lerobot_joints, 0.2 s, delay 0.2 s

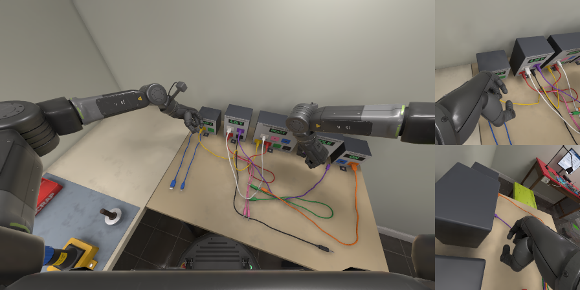R joints 100 46 -123 99 -96 96 1, 420 -353 860, 13 -2 -99, -58 -81 -6, 6, tips 17 32 107, 18 62 108, 7 44 74, -10 40 66, -21 39 59. L joints 88 36 -101 79 -64 46 -151, 527 71 912, -47 -49 -74, -88 32 34, 9, tips 18 -30 107, 18 -64 108, 7 -44 75, -10 -40 66, -21 -39 59. Torso joints 300. Base. Head 0 50. Camera 87 -1 1384, 61 0 -79, 0 -100 0
{"right_j1.pos": 99.5, "right_j2.pos": 46.5, "right_j3.pos": -122.8, "right_j4.pos": 99.0, "right_j5.pos": -96.3, "right_j6.pos": 95.7, "right_j7.pos": 0.6, "right_grip.pos": 6, "right_thumb_x.pos": 17.3, "right_thumb_y.pos": 32.2, "right_thumb_z.pos": 106.5, "right_index_x.pos": 17.7, "right_index_y.pos": 62.0, "right_index_z.pos": 108.3, "right_middle_x.pos": 6.6, "right_middle_y.pos": 43.7, "right_middle_z.pos": 74.4, "right_ring_x.pos": -10.0, "right_ring_y.pos": 40.2, "right_ring_z.pos": 66.0, "right_little_x.pos": -21.2, "right_little_y.pos": 39.0, "right_little_z.pos": 59.5, "left_j1.pos": 88.2, "left_j2.pos": 35.7, "left_j3.pos": -101.3, "left_j4.pos": 78.5, "left_j5.pos": -64.5, "left_j6.pos": 46.2, "left_j7.pos": -151.0, "left_grip.pos": 9, "left_thumb_x.pos": 17.6, "left_thumb_y.pos": -29.9, "left_thumb_z.pos": 106.7, "left_index_x.pos": 17.6, "left_index_y.pos": -63.7, "left_index_z.pos": 107.7, "left_middle_x.pos": 6.7, "left_middle_y.pos": -43.6, "left_middle_z.pos": 74.5, "left_ring_x.pos": -9.7, "left_ring_y.pos": -40.2, "left_ring_z.pos": 65.8, "left_little_x.pos": -21.4, "left_little_y.pos": -38.8, "left_little_z.pos": 59.4, "t1.pos": 299.9, "forward.pos": 0.0, "left.pos": 0.0, "turn_left.pos": 0.0, "pan.pos": 0.1, "tilt.pos": 50.0}

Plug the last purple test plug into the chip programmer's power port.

{"right_j1.pos": 98.3, "right_j2.pos": 57.3, "right_j3.pos": -125.9, "right_j4.pos": 99.6, "right_j5.pos": -102.0, "right_j6.pos": 92.5, "right_j7.pos": -1.6, "right_grip.pos": 6, "right_thumb_x.pos": 17.6, "right_thumb_y.pos": 32.2, "right_thumb_z.pos": 106.3, "right_index_x.pos": 18.0, "right_index_y.pos": 62.1, "right_index_z.pos": 108.0, "right_middle_x.pos": 6.6, "right_middle_y.pos": 43.8, "right_middle_z.pos": 74.6, "right_ring_x.pos": -10.1, "right_ring_y.pos": 40.3, "right_ring_z.pos": 65.5, "right_little_x.pos": -20.9, "right_little_y.pos": 38.9, "right_little_z.pos": 59.4, "left_j1.pos": 88.2, "left_j2.pos": 35.6, "left_j3.pos": -101.2, "left_j4.pos": 78.4, "left_j5.pos": -64.4, "left_j6.pos": 46.3, "left_j7.pos": -151.1, "left_grip.pos": 9, "left_thumb_x.pos": 17.6, "left_thumb_y.pos": -29.8, "left_thumb_z.pos": 106.8, "left_index_x.pos": 17.9, "left_index_y.pos": -63.5, "left_index_z.pos": 108.2, "left_middle_x.pos": 6.6, "left_middle_y.pos": -43.7, "left_middle_z.pos": 74.7, "left_ring_x.pos": -9.7, "left_ring_y.pos": -40.1, "left_ring_z.pos": 65.8, "left_little_x.pos": -20.8, "left_little_y.pos": -39.5, "left_little_z.pos": 58.7, "t1.pos": 299.9, "forward.pos": 0.1, "left.pos": 0.0, "turn_left.pos": 0.0, "pan.pos": 0.1, "tilt.pos": 50.0}
